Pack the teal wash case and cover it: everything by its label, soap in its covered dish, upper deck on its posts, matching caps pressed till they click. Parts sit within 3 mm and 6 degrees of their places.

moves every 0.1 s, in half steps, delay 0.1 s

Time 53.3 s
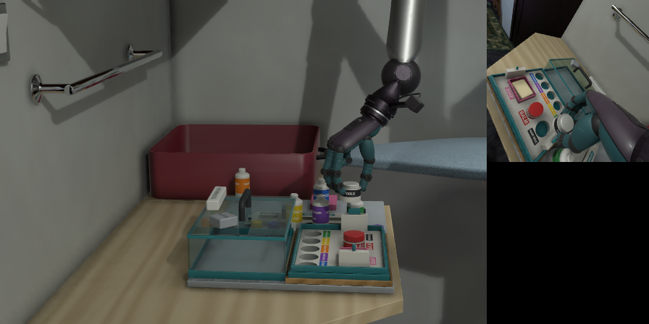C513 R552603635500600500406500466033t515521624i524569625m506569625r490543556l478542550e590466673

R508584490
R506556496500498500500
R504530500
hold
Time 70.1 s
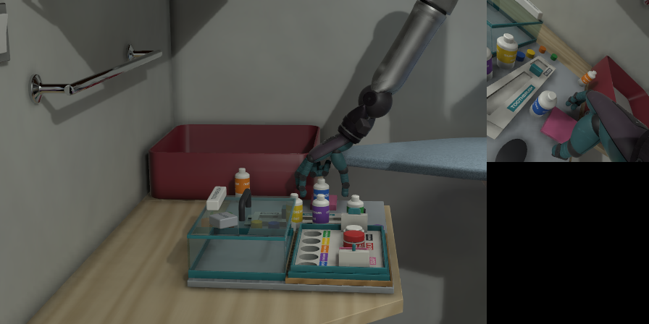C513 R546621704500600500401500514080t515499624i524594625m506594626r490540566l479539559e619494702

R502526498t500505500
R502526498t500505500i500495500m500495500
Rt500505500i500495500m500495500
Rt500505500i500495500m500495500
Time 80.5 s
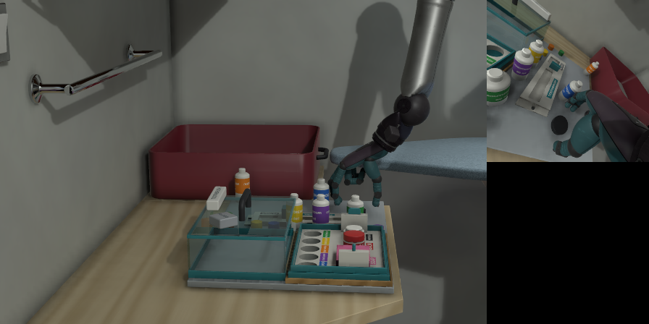C513 R562622688500600500405500531068t515505624i524589625m506588625r490540566l479539560e610486697

R502518498
R502524498t500505500i500495500m500495500
R502524498t500505500i500495500m500495500
R502518498t500504500i500495500m500495500
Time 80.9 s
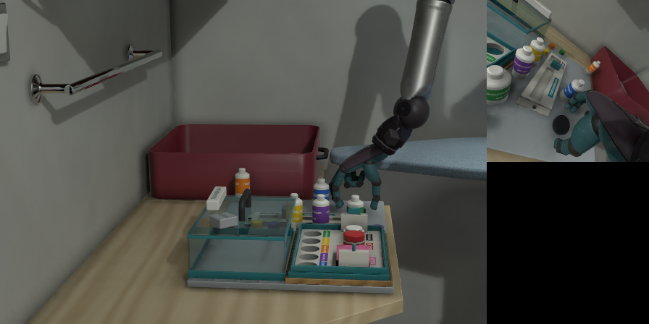C513 R562624688500600500405500531060t515509624i524584625m506584625r490540566l479539560e610488697

Rt500504500i500495500m500495500
Rt500504500i500495500m500495500
Rt500504500i500495500m500495500
Rt499504500i500495500m500495500
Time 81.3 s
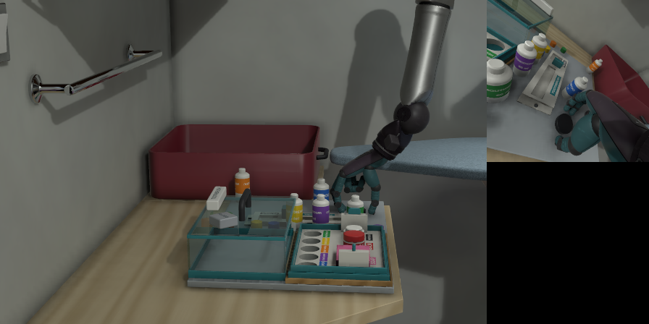C513 R562627687500600500405500531049t516514624i524578625m506578625r490540566l479539560e609491698

Rt499504500i500495500m500495500
Rt500504500i500495500m500495500
Rt500504500i500495500m500495500
Rt500504500i500495500m500495500
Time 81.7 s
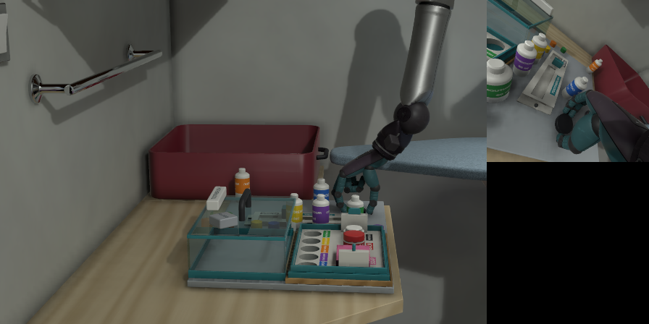C513 R562627687500600500405500531038t515519624i524572625m506572625r490540566l479539560e609491698

Rt500501500i500499500m500499500
Rt500505499i499498499m500498499r500500499
Rt501510498i499497499m500497498r500500497l500500497
Rt501511498i499496499m500496498l501500497
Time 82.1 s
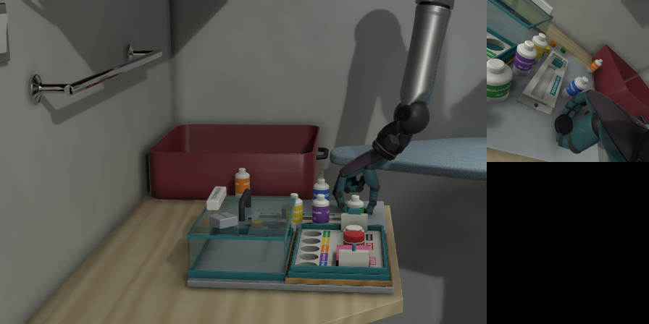C513 R562627687500600500405500531035t515519624i524570625m506570625r490540566l479539560e609491698

Ri500495499m500495498r500500497
Rm500495499r500500497l501501498
Rl500500498
R500488498i499495499r500500497l500500498
R500470498r500500497l500500498
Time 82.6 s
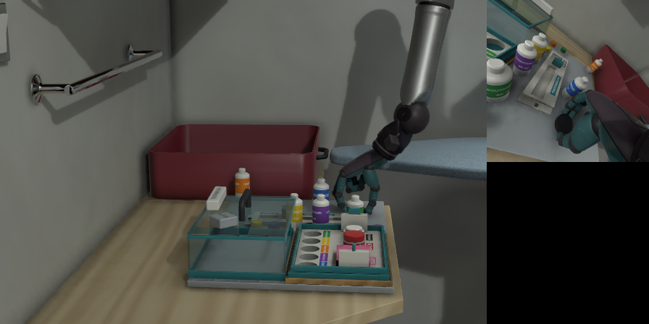C513 R562627687500600500405500531034t515521624i524570625m506569625r490540561l479540556e609491698

R499442488500496500500
R495416468500490498500r500501497l500501498
R489402440500482496500
R484404413500474494500
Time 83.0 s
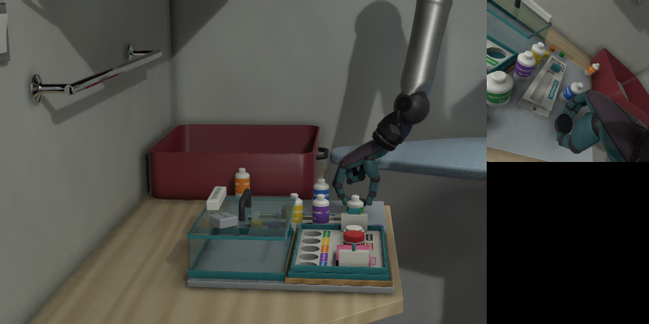C513 R562620686500600500404501529034t515521624i524570625m506569625r490540559l479540553e610483696

R481416389500466492500r499501499l500501498
R478432375498460490500
R476448365498456490500
R476462361500456490500r500501499
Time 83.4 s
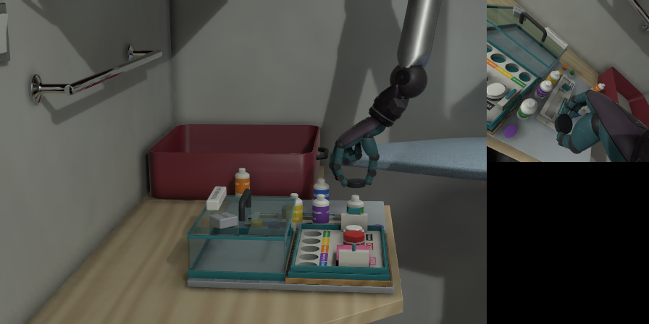C513 R559605670504600500401504512034t515521624i524570625m506569625r490542557l478541551e604468686

R473480357500454490500
R475502357502454490500
R478530369502458490500
R483560391502466492500e408556450
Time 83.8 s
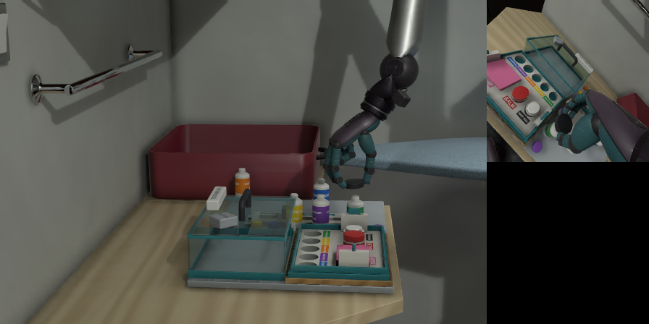C513 R555601648510599502401510487034t515521624i524570625m506569625r490542556l478542551e592463673

R488574422500476494500e421572470
R494570456e443572489
R499552482
hold
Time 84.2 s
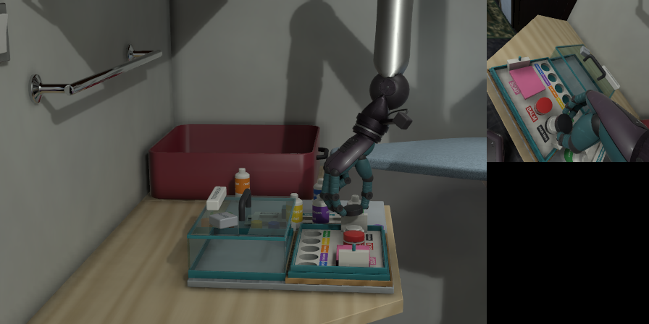C513 R552611633514599504405514472034t515521624i524570625m506569625r490542556l478542551e579472666

R502512500
hold
hold
hold
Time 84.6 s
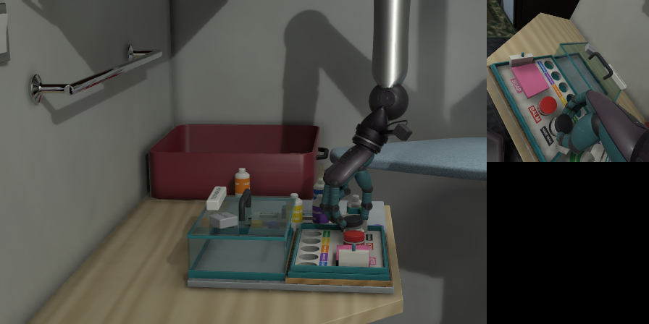C513 R552615632514599504405514471034t515521624i524570625m506569625r490542556l478542551e577476666

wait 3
R502498502
hold
hold
R502506500
R502512500
R506512502
R508508504500500504500
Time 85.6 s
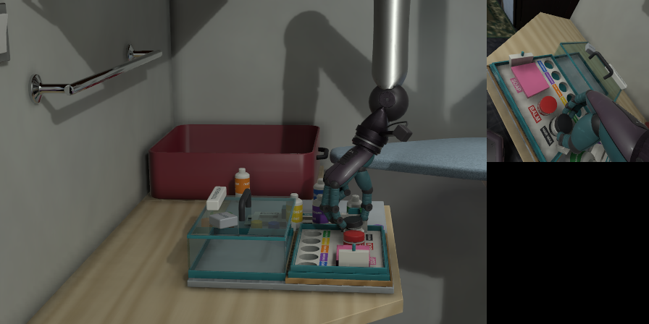C513 R552616633514599504405514471034t515521624i524570625m506569625r490542556l478542551e577477666

R510506504497500512500
R512506503495500520500t499509499r500501500
R508508502493500522500
R506508502495500520500
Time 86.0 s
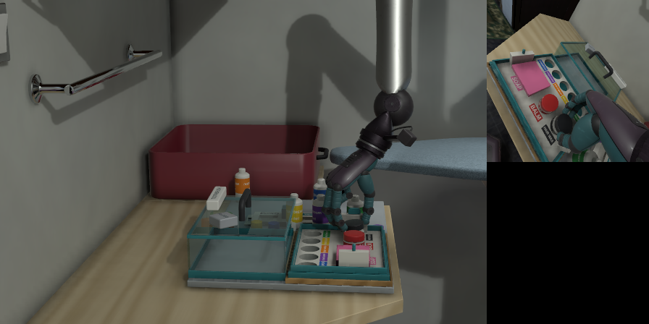C513 R553618633509600503405509471034t515520624i524570625m506569625r490543556l478542551e578480670

hold
hold
R502500498498500502500
Rt501510498
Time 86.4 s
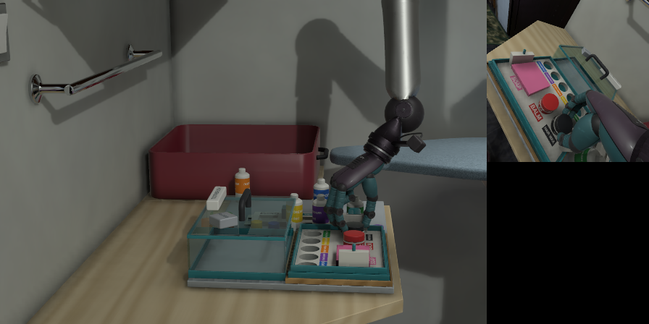C513 R553619633500600501404500471034t514520624i524569625m506569625r490543556l478542551e581485676

R502500500
hold
hold
R502498500t501505500i500498500m500498500
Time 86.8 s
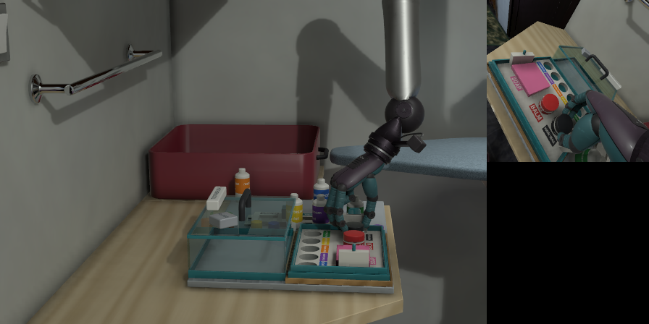C513 R553619633500600500404500471034t514520624i524569625m506569625r490543556l478542551e581485677

Rt499500500i500499500m500499500
R502496500t500498500i500502500m500502500
R502494500t500496500i500504500m500504500
R502480500t501490500i500512500m500513500r500499502l500499501
R498462502500504500500i500512500m500513500r500500504l501498505
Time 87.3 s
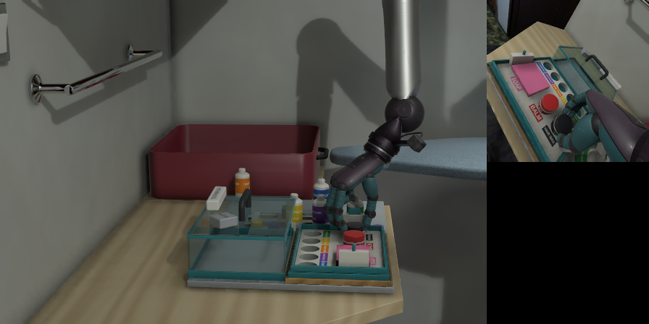C513 R553618633500600500404500471037t514518624i524571625m506571625r490543556l478542551e581485677

R490444510500514500500t501494500m500509500r500499505l500499504
R481436521500526500500r500499503l501498504
R471442529500538500500r500497504l500499504
R466452534500544500500r500498504l501499504
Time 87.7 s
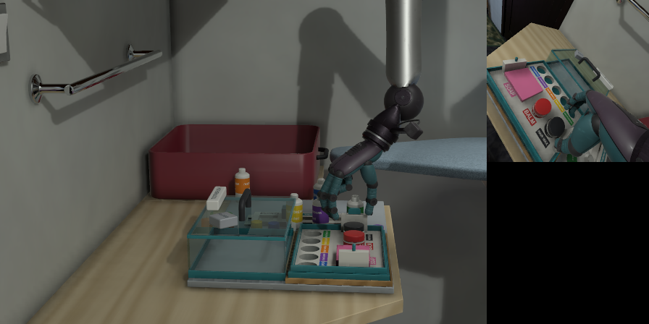C513 R552611635500600500403500477058t515510625i524583625m506583626r490542561l478540555e583477674

R462464536500548502500t500501500
R460474538500548502500r500500502
R460480538500550500500r500500502l500500501
R460486538502550500500e480482461
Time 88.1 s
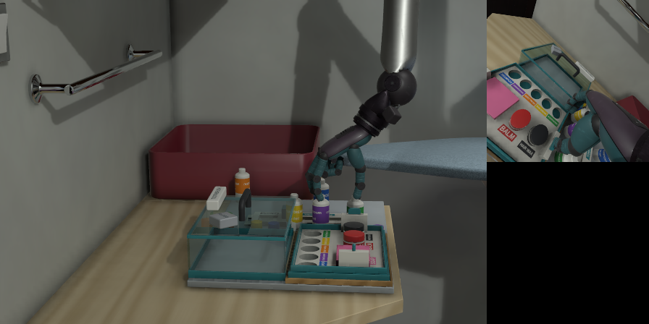C513 R546605639500600500400500499058t515510625i524583625m506584626r490540565l479539559e583469669

R460488538502550500500e480486461
R462492538502550500500e478490461
R462494540500548500500e476492457
R462496538500548500500e474496453
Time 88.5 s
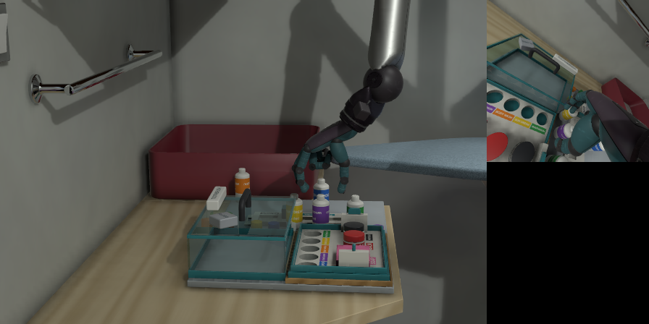C513 R539603646500600500405500530058t515510625i524583625m506584626r490540566l479539560e580467663

R460500538500550500500
R460502538502550500500
R462504538502548500500
R464506536500546502500
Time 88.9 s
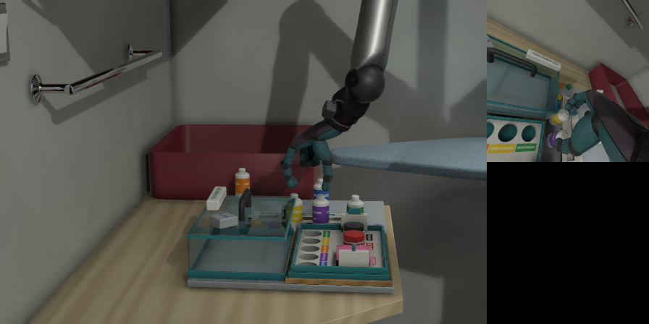C513 R533603652500600500414500552058t515510625i524583625m506584626r490540566l479539560e576466655

R471508529500538502500
R481510521500528500500
R490508510
hold
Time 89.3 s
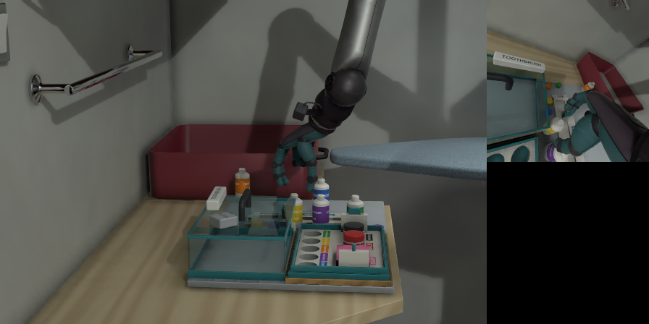C513 R527604658500600500431500572058t515510625i524583625m506584626r490540566l479539560e572468650

hold
hold
hold
R502512502t500505500i500495500m500495500
R502526502500500502500
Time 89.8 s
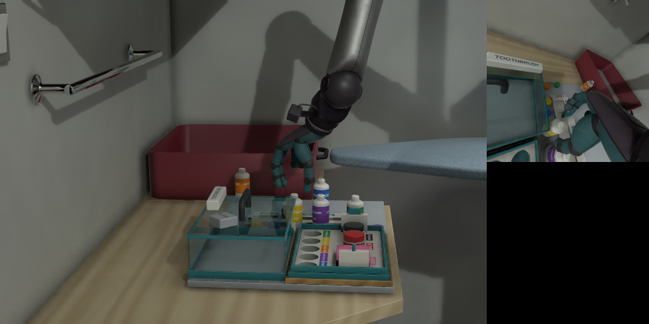C513 R526605658500600500433500574058t515510625i524583625m506584626r490540566l479539560e571469649

R502542502i500495500m500495500
R502548500t500504500i500495500m500494500
R502544500t500504500i500495500m500494500
R504536500t500504500i500495500m500494500
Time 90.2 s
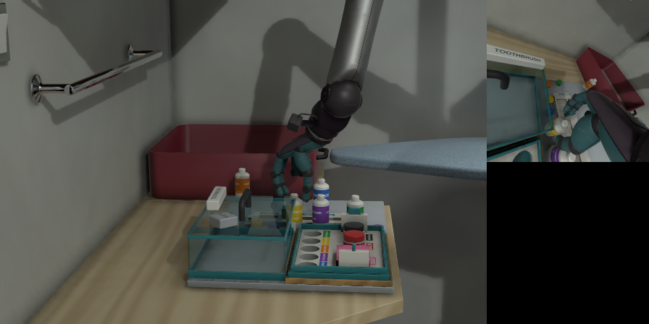C513 R526610658500600500433500574047t515515625i524577625m506578626r490540566l479539560e569474650

R504522500t500504500i500495500m500494500
Rt500504500i500495500m500494500
Rt500504500i500495500m500494500
Rt500505500i500495500m500494500
